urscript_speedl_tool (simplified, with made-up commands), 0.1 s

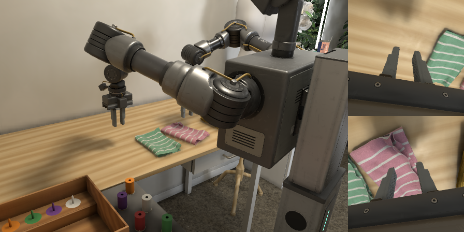R 82 529 1295, -1 100 0, 79 0 61, 38. L -208 489 1081, 0 100 0, 76 0 64, 26. Base. Camera 1392, 1 39 92, 100 -4 0

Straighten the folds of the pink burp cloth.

right: speedl(in_tool([0.083, -0.028, 0.012, -0.01, -0.02, 0.00]), a=5)
right: rq_move(167)
left: speedl(in_tool([0.000, 0.000, 0.000, 0.00, 0.00, 0.00]), a=5)
left: rq_move(196)
set_base([0.000, 0.000, 0.00])
